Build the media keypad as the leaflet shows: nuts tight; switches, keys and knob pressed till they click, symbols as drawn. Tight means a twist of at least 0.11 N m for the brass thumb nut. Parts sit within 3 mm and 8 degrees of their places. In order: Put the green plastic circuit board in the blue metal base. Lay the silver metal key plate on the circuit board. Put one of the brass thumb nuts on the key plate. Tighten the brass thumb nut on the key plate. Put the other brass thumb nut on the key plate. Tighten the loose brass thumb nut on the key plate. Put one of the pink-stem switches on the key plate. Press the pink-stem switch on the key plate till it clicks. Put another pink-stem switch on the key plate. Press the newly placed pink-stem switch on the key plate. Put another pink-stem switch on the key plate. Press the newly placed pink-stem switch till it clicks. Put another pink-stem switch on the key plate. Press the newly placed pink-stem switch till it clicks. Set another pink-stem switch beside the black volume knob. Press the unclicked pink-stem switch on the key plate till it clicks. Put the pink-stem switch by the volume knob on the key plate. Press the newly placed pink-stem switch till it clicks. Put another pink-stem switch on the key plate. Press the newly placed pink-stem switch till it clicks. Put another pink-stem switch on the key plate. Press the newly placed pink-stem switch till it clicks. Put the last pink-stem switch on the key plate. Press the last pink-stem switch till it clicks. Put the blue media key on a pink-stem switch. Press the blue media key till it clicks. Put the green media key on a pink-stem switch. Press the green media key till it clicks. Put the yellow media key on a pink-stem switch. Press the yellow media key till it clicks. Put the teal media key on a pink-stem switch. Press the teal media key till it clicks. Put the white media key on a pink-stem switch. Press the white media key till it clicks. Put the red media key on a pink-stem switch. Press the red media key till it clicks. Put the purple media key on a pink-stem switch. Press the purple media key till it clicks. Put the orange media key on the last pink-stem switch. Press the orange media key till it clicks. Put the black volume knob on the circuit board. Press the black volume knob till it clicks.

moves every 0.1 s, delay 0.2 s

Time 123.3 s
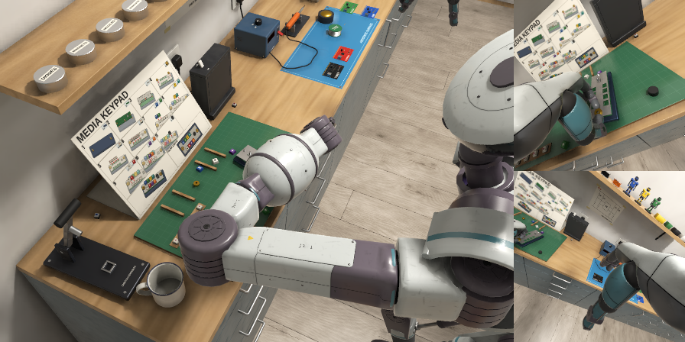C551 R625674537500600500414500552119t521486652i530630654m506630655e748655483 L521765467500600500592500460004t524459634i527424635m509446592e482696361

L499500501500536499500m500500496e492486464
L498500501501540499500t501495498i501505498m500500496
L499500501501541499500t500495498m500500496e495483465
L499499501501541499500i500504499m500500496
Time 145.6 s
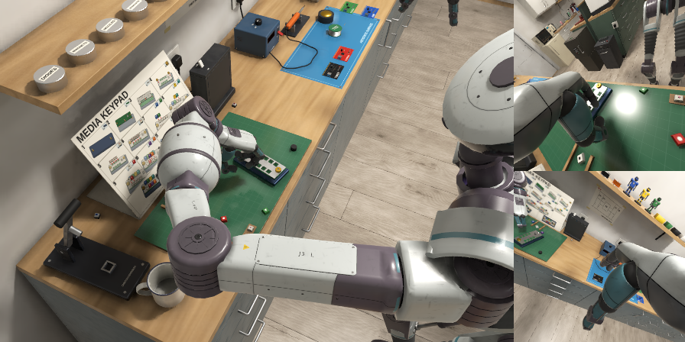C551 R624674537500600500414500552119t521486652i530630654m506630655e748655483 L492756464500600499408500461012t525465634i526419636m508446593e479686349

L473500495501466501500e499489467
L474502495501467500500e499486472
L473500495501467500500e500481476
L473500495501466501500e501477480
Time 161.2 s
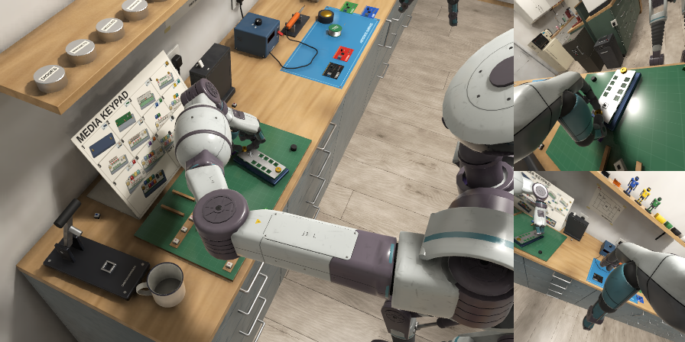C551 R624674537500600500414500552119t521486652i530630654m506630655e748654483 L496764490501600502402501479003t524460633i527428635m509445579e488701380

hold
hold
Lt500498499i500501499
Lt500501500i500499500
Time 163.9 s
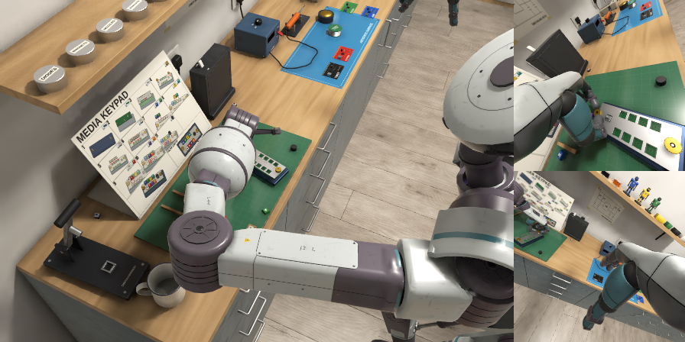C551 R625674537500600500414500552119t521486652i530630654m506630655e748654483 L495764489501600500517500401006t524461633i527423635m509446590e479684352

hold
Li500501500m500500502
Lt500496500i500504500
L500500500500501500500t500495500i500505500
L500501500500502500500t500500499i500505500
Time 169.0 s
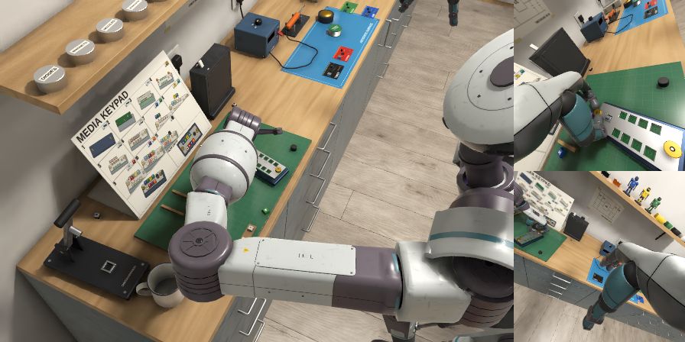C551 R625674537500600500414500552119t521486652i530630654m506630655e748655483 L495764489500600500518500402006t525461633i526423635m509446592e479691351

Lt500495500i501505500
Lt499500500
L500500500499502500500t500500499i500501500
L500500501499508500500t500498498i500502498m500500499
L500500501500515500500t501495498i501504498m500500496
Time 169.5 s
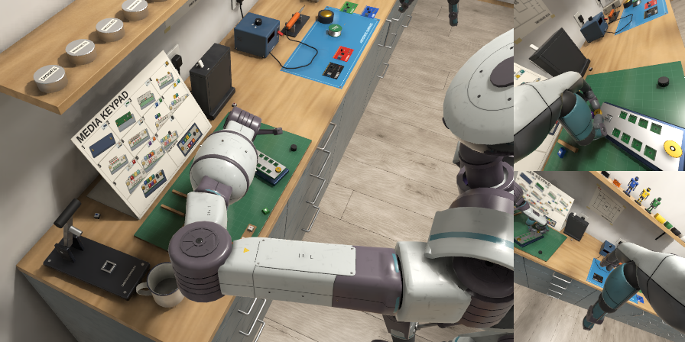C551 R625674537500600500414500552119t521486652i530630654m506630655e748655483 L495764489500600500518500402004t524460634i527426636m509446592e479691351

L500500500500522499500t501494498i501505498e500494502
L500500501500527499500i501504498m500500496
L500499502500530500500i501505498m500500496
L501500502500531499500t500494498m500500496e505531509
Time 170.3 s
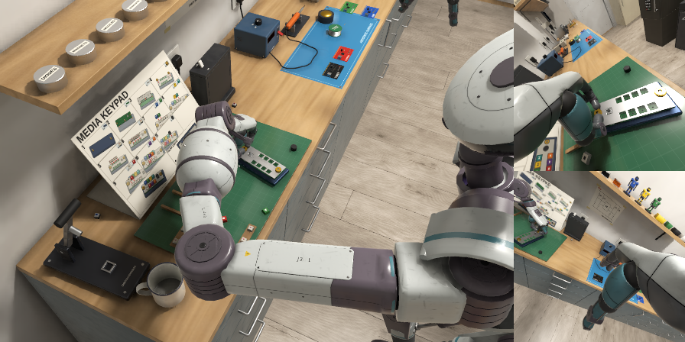C551 R624674537500600500414500551119t521486652i530630654m506630655e748655483 L495764490500600501448500415002t524459633i527427635m509446584e481700356

L502501502499537500500e512502540
L502500501499537500500
L502500501499535500500m500498498
L503500501498528500500
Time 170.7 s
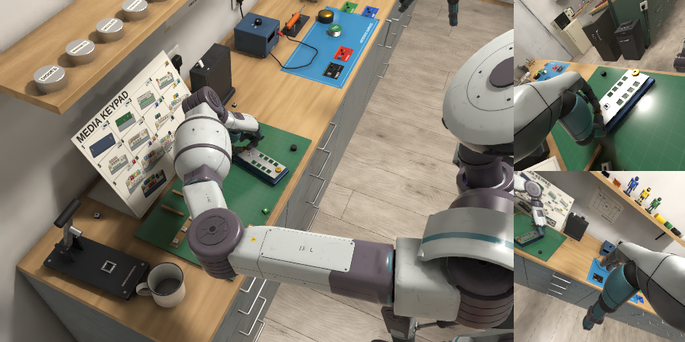C551 R624674537500600500414500552119t521486652i530630654m506630655e748655483 L495764490500600501411501455002t524458633i527426635m509446580e486706369

L503500501498519501500e510492526
L502500501498510501500
hold
hold
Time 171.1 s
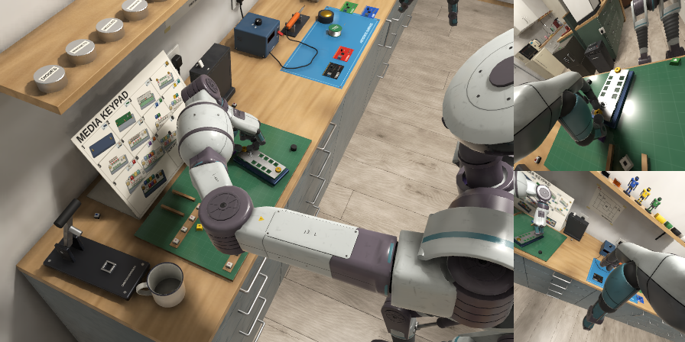C551 R624674537500600500414500551119t521486652i530630654m506630655e748654484 L496764490500600501401501490003t524459633i527427635m509444578e490704383

hold
Lt500496498i500503498
Lt500499500i500501500
Lt500501500i500499500
hold
Lt500501500i500499500
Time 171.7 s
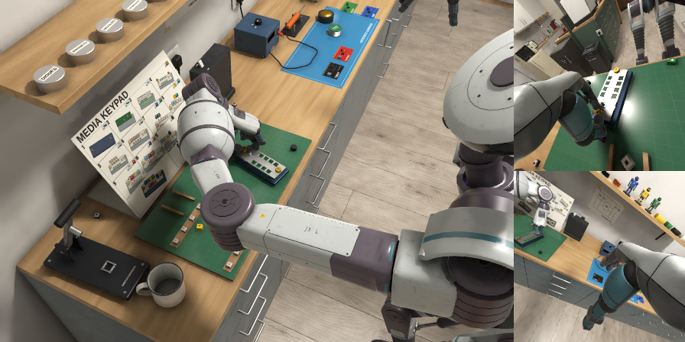C551 R625674537500600500414500552119t521486652i530630654m506630655e748654483 L496764490500600500400500491004t524460634i527427636m509444578e491704385

Li500498500
Lt500501500
Lt500501499i500498500
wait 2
L500500499500496500500
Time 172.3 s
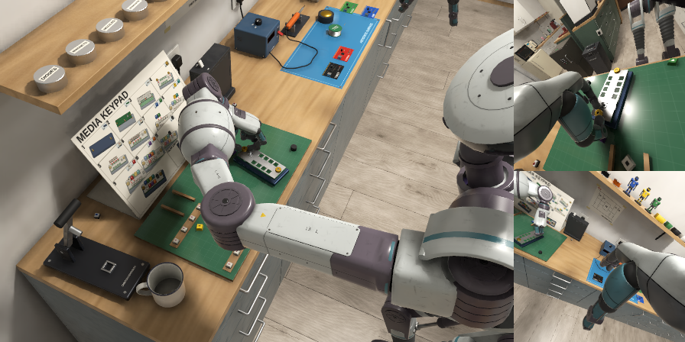C551 R625674537500600500414500552119t521486652i530630654m506630655e748654483 L496764490500600500400500491008t524462633i527424636m509444578e491704385

L499500499500486500500
L499501500500474500500
L498501499501462500500e483502456
L498500499501454500500
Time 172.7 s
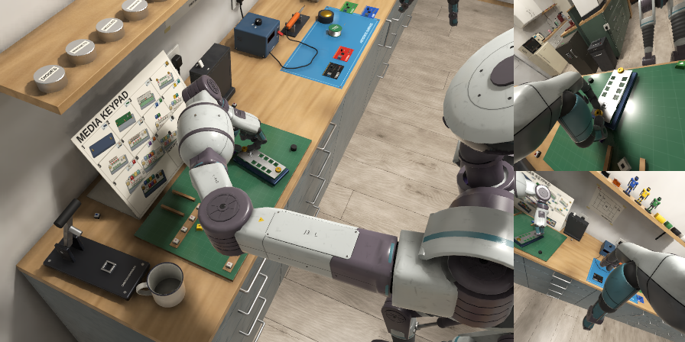C551 R625674537500600500414500552119t521486652i530630654m506630655e748654483 L496764490500600499403500477009t524463633i527423636m509444578e490704382

L498498498501455500500e484491451
L500498499502459500500t500499501i500499500m500501505e486482459
L500498499502461500500i499499500m500501507
L500500499502465500500t500499500m500500507
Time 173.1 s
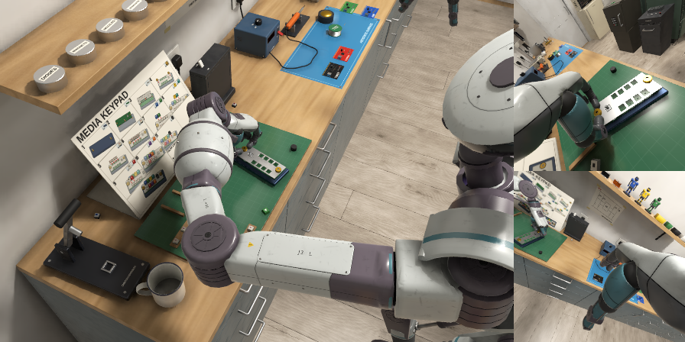C551 R624674536500600500414500551119t521486652i530630654m506630655e748655483 L495764490499600498435498424009t524463633i527423636m509444578e483703364

L499499499502468500500t500499500m500500507
L500500499502469500500m500501506e497492486
L500500498501470500500m500501505e500509488
L500500499501471500500
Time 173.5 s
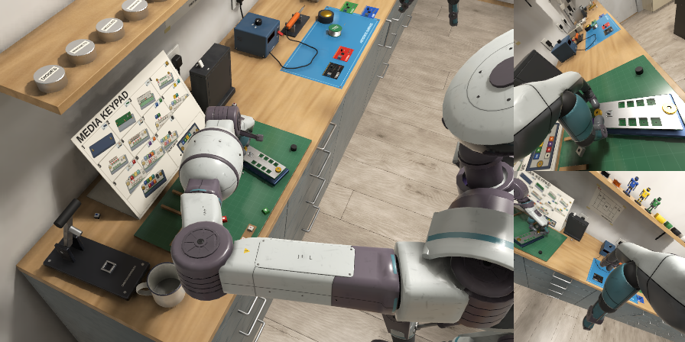C551 R625674537500600500414500552119t521486652i530630654m506630655e748655483 L495764489500600499481499402008t524462634i526423636m509445587e480695353

L500500500501478501500m500500502
L500499500500489501500
hold
Lm500500501
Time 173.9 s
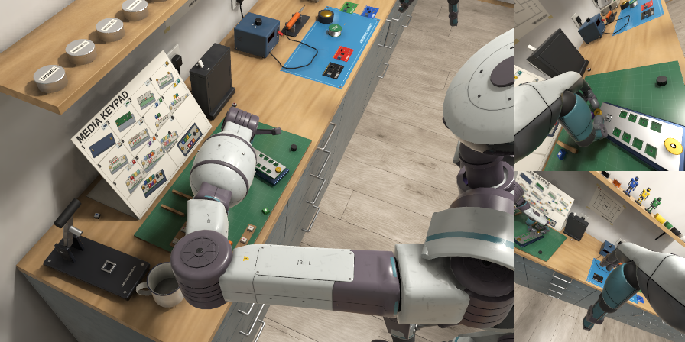C551 R625674537500600500414500552119t521486652i530630654m506630655e748654483 L495764489500600500517500402007t524461634i526423636m509446591e480697350

hold
Lt500496500i501504500
Lt500495500i501505500
Li501505500
Lt500500499i500501499
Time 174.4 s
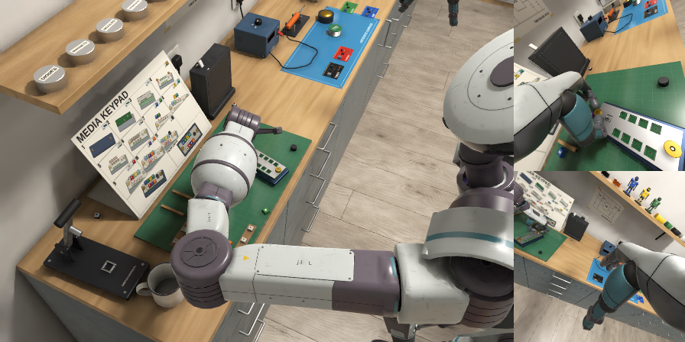C551 R625674537500600500414500552119t521486652i530630654m506630655e748654483 L495764489500600500518500402005t524460634i527424636m509446593e480697350

L500501500500505500500t500498498i500502498m500500499
L500501501500512500500t500496497i500504497m500501496
L500501501500519500500t501495497i501505497e499494501
L500500501500525500500i501505498m500500496
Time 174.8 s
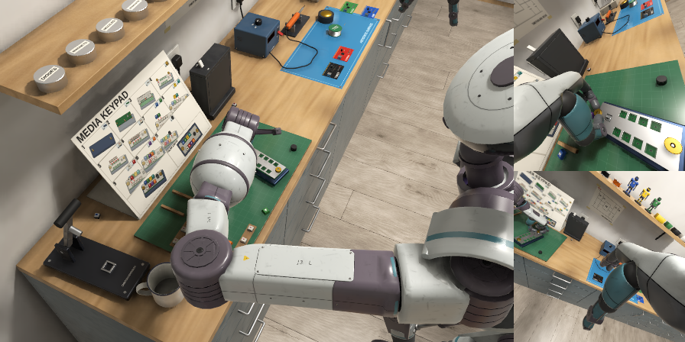C551 R625674537500600500414500552119t521486652i530630654m506630655e748654483 L495764489500600500513500401003t524459633i527426635m509446592e480697350

L500499501500529499500m500500496
L501499502500531499500m500500496e503510511
L501500502500532499500m500500496
L501500501500534499500t500495499m500500496
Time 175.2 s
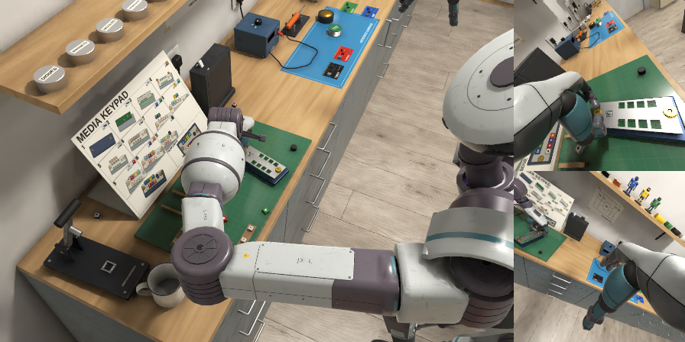C551 R625674537500600500414500552119t521486652i530630654m506630655e748655483 L495764489499600500475500403002t525459632i527426635m509446587e480697352

L501500501500536499500e509514528
L502500501499537499500i501505498m500500496
L502499502499537500500
L502500501499537500500e512500542
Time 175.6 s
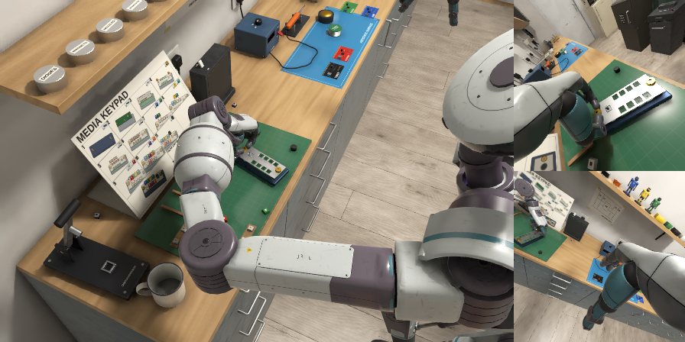C551 R625674537500600500414500552119t521486652i530630654m506630655e748655483 L495764490500600501430501428002t525459633i527426635m509446582e483703360

L502500501499536500500m500498498
L502500501498531500500
L502500501498523501500
L502500500498513501500
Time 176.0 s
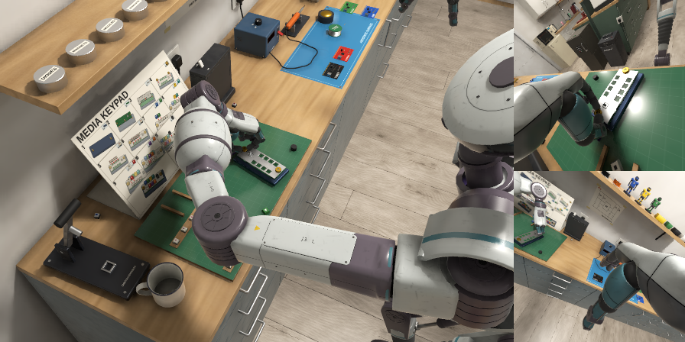C551 R624674537500600500414500552119t521486652i530630654m506630655e748655483 L496764490501600502403501474003t525459633i527427635m509445579e487704376

L501500500499505501500
L501500500
hold
Lt500495498i500504498
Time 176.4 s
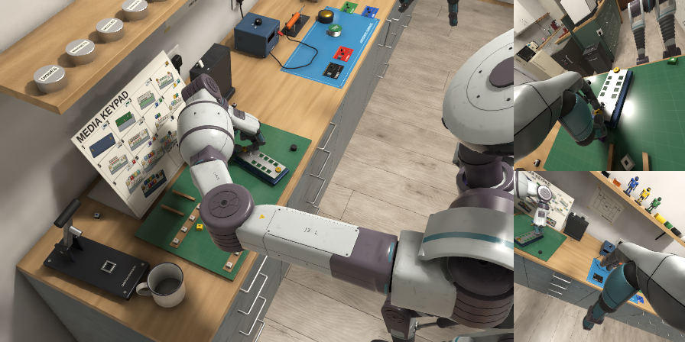C551 R625674537500600500414500551119t521486652i530630654m506630655e748655483 L496764490501600501400501491003t525459633i527427635m509444578e491704384

Lt500498499i500502499
Lt500501500i501500500
Li500499500
Lt500501500i500499500
Li499498500
Lt500501500i500498500
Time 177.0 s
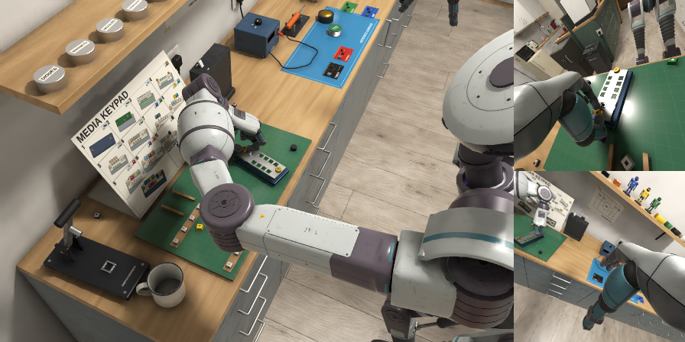C551 R625674537500600500414500552119t521486652i530630654m506630655e748655483 L496764490500600501400500491005t525461634i527426635m509444578e491704384

Lt500501500
hold
L500500500500491500500t500501500e495497491
L499500500500479500500
L498500499500466500500
L498500498500455500500e483502451
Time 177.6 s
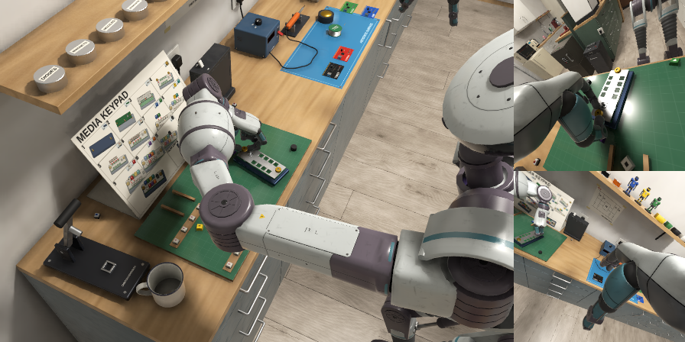C551 R625674537500600500414500552119t521486652i530630654m506630655e748655483 L496764490500600500401500486008t525463634i527424635m509444578e490703383

L498499498501453500500e483493449
L498499499502457500500e485483456
L499500499502460500500t500498500i499499500m500501506
L499499499502464499500m500501507e491479471
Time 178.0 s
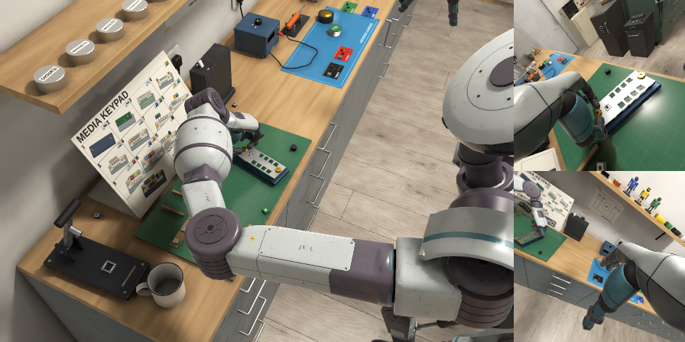C551 R624674537500600500414500551119t521486652i530630654m506630655e748655483 L495764490499600498426498433009t525463634i527424635m509444578e484702365

L500499499502468499500m500500507
L499499498502469500500i500499500m500500507
L500500498501470501500t500499499m500501506e498500487
L500500499501471501500e500515490
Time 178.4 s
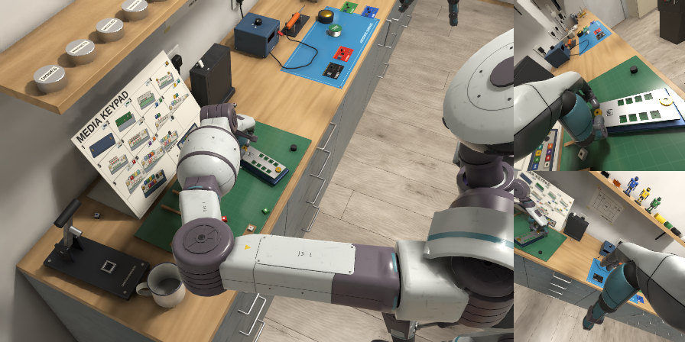C551 R625674537500600500414500552119t521486652i530630654m506630655e748655483 L495764490500600499471499404008t524462634i526423635m509445585e480693354

L500501499501473500500
L499499500501483501500m500500502
L499500500500494501500
hold
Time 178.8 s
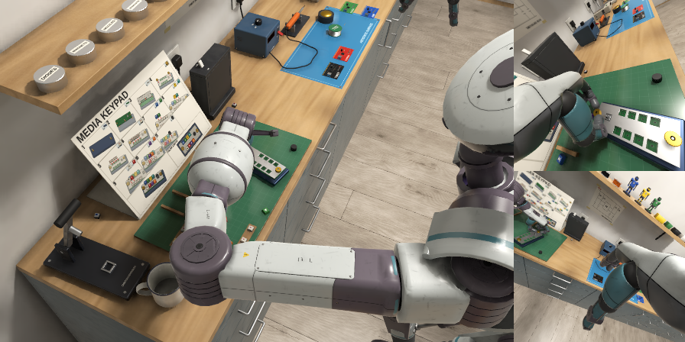C551 R625674537500600500414500551119t521486652i530630654m506630655e748655483 L495764489501600500513500401006t525461633i526422635m509446591e479695351

hold
L500500500t499499500i500502500
Lt500496500i501505500
hold
L500500500500502500500t500501500i501505500
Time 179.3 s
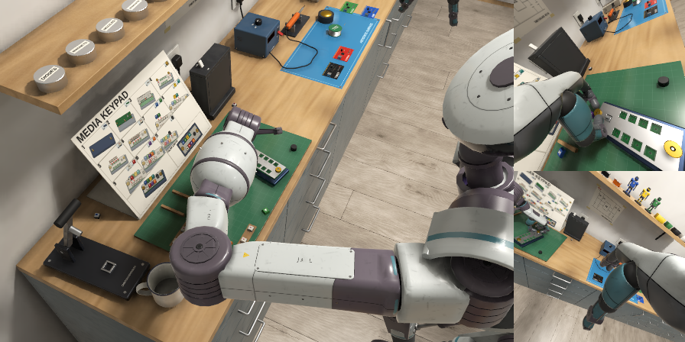C551 R625674537500600500414500552119t521486652i530630654m506630655e748655483 L495764489500600500518500402006t524461633i526423635m509446592e479695351

L500500500500508500500t500500499i500501499
L500501501500515500500t500497499i500503498m500500498e500496502
L500501501500522500500t501494498i501504497m500501496e499490502
L500500501500528499500
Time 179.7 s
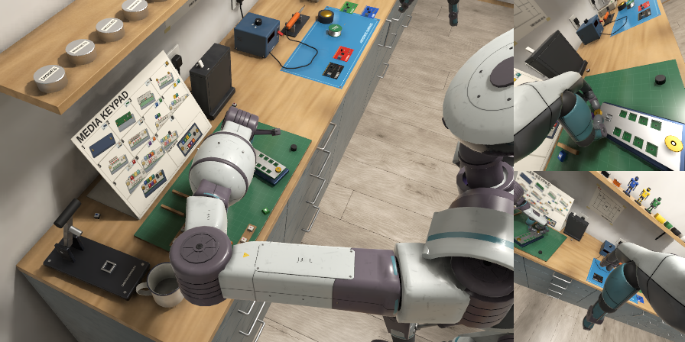C551 R625674537500600500414500552119t521486652i530630654m506630655e748655483 L495764489500600500510500401004t524460633i527426636m509446592e479695351

L500499501500531499500i501505498m500500496
L501499502500532499500m500500496
L501500501500533499500t500495498m500500496
L501500501500534499500m500500496
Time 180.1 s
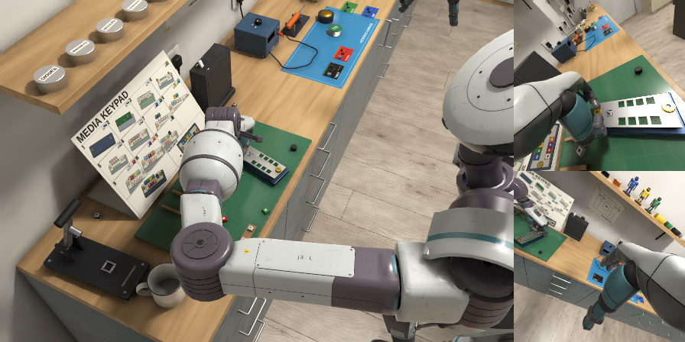C551 R625674537500600500414500552119t521486652i530630654m506630655e748655483 L495764489499600500469500405002t525459633i527426635m509446587e480694353

L502500501499536499500
L502500501499537500500m500500496
L502500502499537500500
L502500501499537500500e514499543
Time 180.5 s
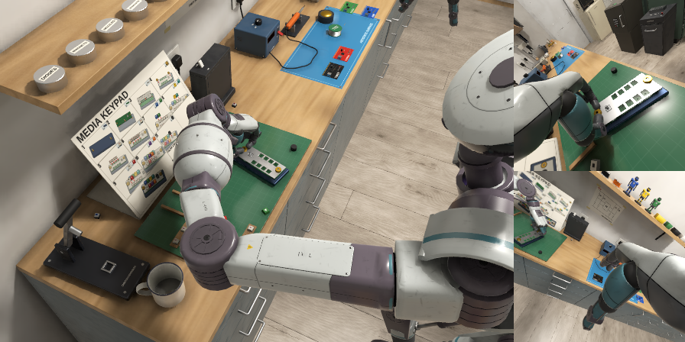C551 R625674537500600500414500552119t521486652i530630654m506630655e748655483 L495764490500600501426500433002t524459633i527427635m509446583e483703362

L502500501499534500500m500499498
L502500501498527500500
L502500500498519500500
Lm500499499
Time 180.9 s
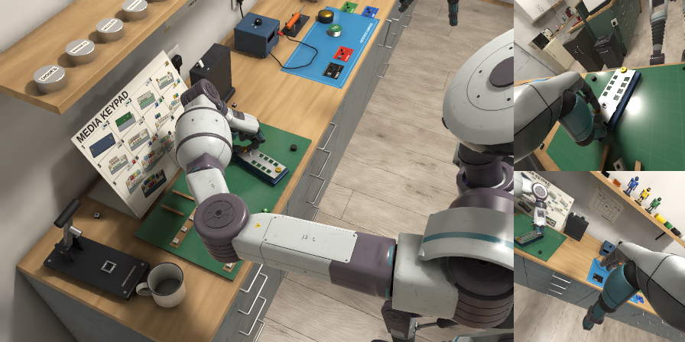C551 R625674537500600500414500552119t521486652i530630654m506630655e748655483 L496764490501600502402501479002t524459633i527427635m509446580e488704378

hold
L501500500499500501500
hold
Lt500497499i500503499
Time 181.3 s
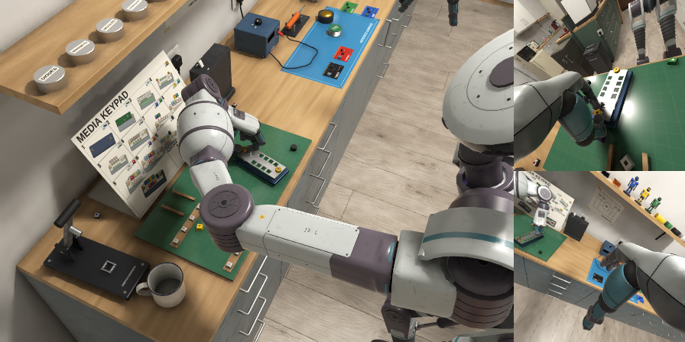C551 R624674537500600500414500551119t521486652i530630654m506630655e748655483 L496764490501600501400501490003t524459633i527427635m509445578e491704384

Lt500499500i500501500
Lt500501500i500499500
hold
L501500501t500501500i500499500
Li500498500
Lt500501500
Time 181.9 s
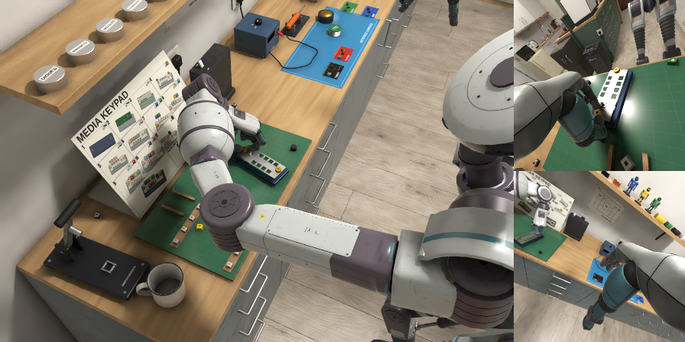C551 R625674537500600500414500552119t521486652i530630654m506630655e748655483 L496764490500600500400500490005t524461633i527426635m509445578e491704384

L500500500t500501499
L500500500500496500500
L499500500500485500500e493500484
L498500499500473500500
L498500498500461500500e483500455
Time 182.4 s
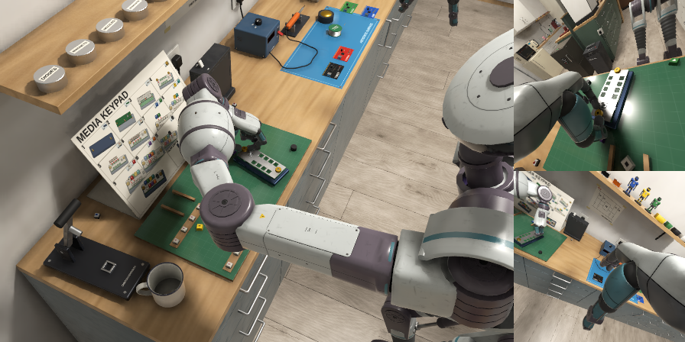C551 R625674537500600500414500552119t521486652i530630654m506630655e748655483 L496764490500600500401500488008t524463633i527424635m509445578e491704384

L498501498500454500500
L498499498501455500500e484487452
L499499499502459500500t500499501i500499500m500501502
L499498499502462500500t500498501m500501507e489478467
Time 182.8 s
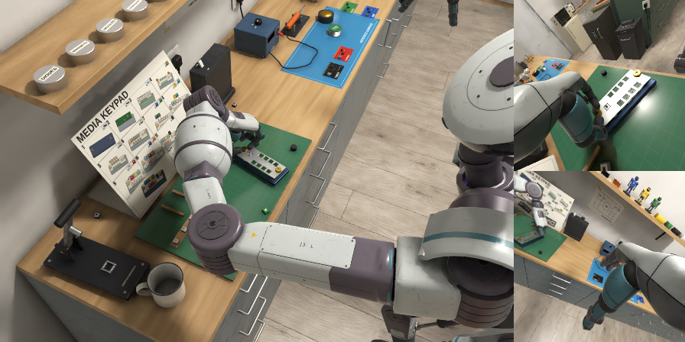C551 R624674537500600500414500551119t521486652i530630654m506630655e748655483 L496764490499600498420499440008t524463632i527424635m509445578e485703368

L500501499502465500500m500502509
L499499499502468500500m500501508
L500499499502470500500i499499500m500500506e497490486
L500499498501471500500e499507488
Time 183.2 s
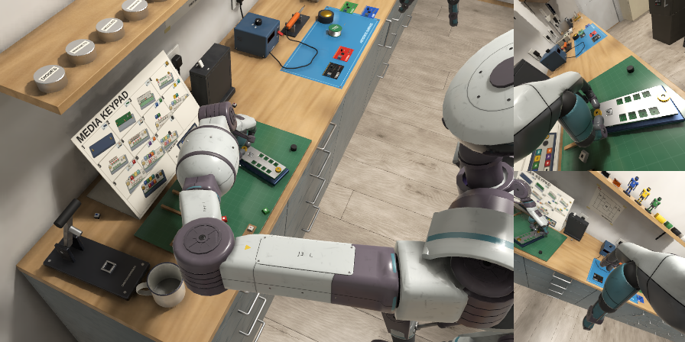C551 R625674537500600500414500551119t521486652i530630654m506630655e748655483 L495764490500600499466499406007t524462633i527423636m509446584e480694355

L500501498500471500500e501514494
L499501499500478501500
L499499501501489501500m500500502
hold
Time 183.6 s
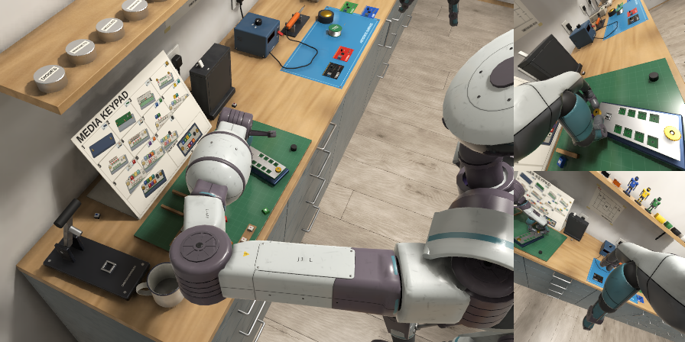C551 R625674537500600500414500552119t521486652i530630654m506630655e748655483 L495764489501600499509499400006t524461633i526422636m509446590e479695351

L500500500500500501500
hold
Lt500497500i501504500m499499501
Lt500495500i501505500
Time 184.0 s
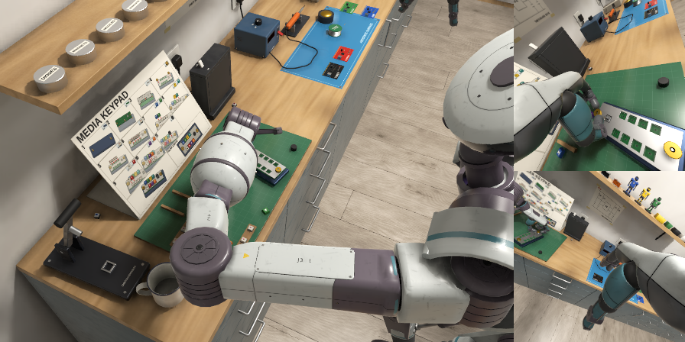C551 R625674537500600500414500552119t521486652i530630654m506630655e748654483 L495764489500600500518500402006t524461633i526422636m509446592e480695351

Lt500499500i501505500
Li500501500
L500500500500505500500t500499498i500502498m500500499
L500500500500512500500t500496498i500504498m501500496
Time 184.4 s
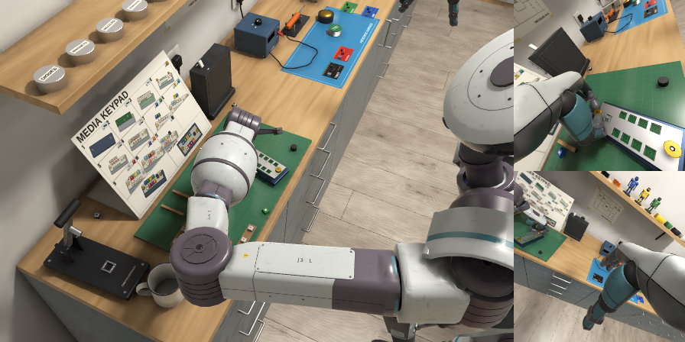C551 R625674537500600500414500552119t521486652i530630654m506630655e748654483 L495764489500600500518500402003t524459634i527426636m508446593e480695351

L500501500500519500500t501494497i501505497e499490502
L500500501500525499500t501495498m500500496
L500499501500529499500i501505498m500500496
L500500502500531499500t500495499m500500496
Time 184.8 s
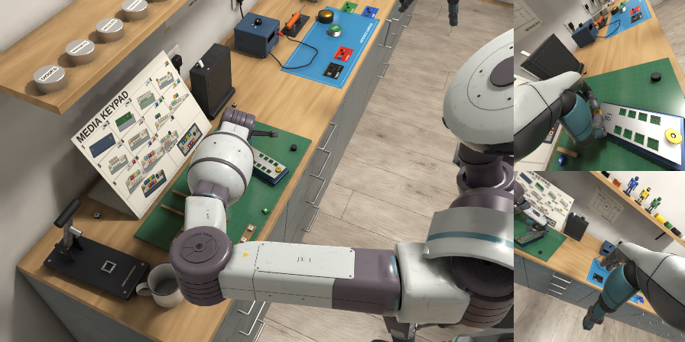C551 R625674537500600500414500552119t521486652i530630654m506630655e748655483 L495764489499600500502500400003t524459633i527426635m509445590e479693351

L501500502500532499500m500500496
L501500501500534499500i501505498m500500496
L501500501499536500500
L502500501499537500500m500500496
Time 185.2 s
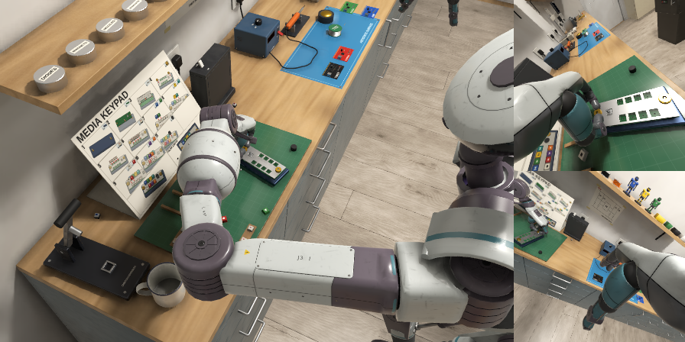C551 R625674537500600500414500552119t521486652i530630654m506630655e748655483 L495764489500600500458500409002t524459633i527427635m509445585e481698355

L502501502499537499500
L502501501499537499500e513502542
L502500501499537500500m500499498
L502500501498531501500
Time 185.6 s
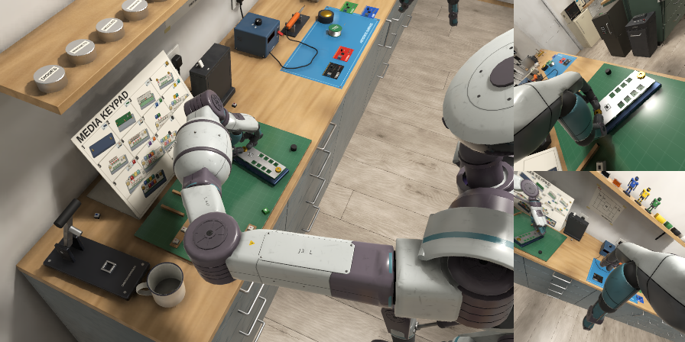C551 R625674537500600500414500552119t521486652i530630654m506630655e748654483 L495764490500600501417501444002t524459633i527427635m509445580e485705368

L502500501498523501500
L502500500498513500500
L502500500498505500500
hold
